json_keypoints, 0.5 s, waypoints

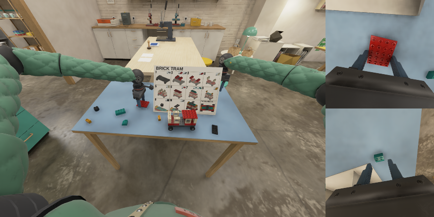R 898 -331 65, -24 3 -97, -11 -99 0, 46. L 737 230 17, 0 0 -100, -99 14 0, 63. Base. Head 6 43. Camera 147 9 540, 72 8 -69, 11 -99 0
{"right": {"points": [927.1, -334.1, 181.3, 901.8, -297.9, 64.9, 894.6, -363.5, 64.8]}, "left": {"points": [736.4, 230.7, 136.9, 695.7, 236.3, 16.8, 777.6, 224.6, 17.0]}, "base": [0.0, 0.0, 0.000], "head": [0.107, 0.751]}

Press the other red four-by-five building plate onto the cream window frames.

{"right": {"points": [926.6, -334.2, 181.8, 901.4, -297.9, 65.5, 894.2, -363.5, 65.3]}, "left": {"points": [714.2, 222.5, 234.5, 677.6, 226.1, 114.6, 749.9, 218.0, 114.4]}, "base": [0.0, 0.1, 0.000]}
